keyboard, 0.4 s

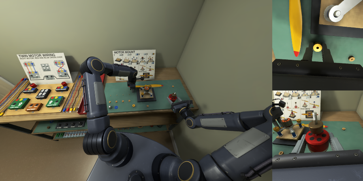R 276 583 388, -26 26 93, 96 0 27, 57. L -33 687 544, 0 100 0, 7 0 -100, 22. Base. Head 20 52. Camera 715, 0 79 62, 100 0 0

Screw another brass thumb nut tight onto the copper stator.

R> x10 L> d1 r29 q7 x22
